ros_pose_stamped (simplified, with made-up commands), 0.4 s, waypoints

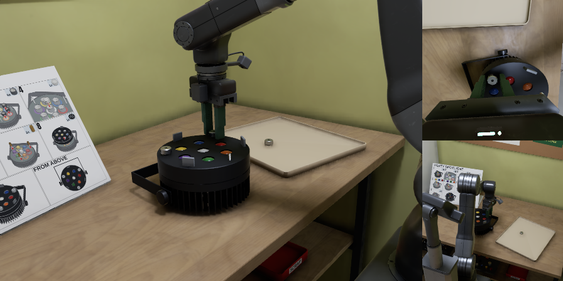R 540 31 119, 0 -1 -100, -98 19 0, 31. Base. Camera -49 677 414, 64 -69 -34, -74 -67 -4
pose: {position: {x: 0.5400, y: 0.0313, z: 0.1191}, orientation: {x: 0.638, y: -0.770, z: 0.002, w: 0.002}}
gripper: {position: 0.0313}
base: {forward: 0.0000, left: 0.0000, turn_left: 0.000}

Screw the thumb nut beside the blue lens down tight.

pose: {position: {x: 0.5398, y: 0.0312, z: 0.1189}, orientation: {x: 0.906, y: -0.424, z: 0.003, w: 0.001}}
base: {forward: 0.0000, left: 0.0002, turn_left: 0.000}
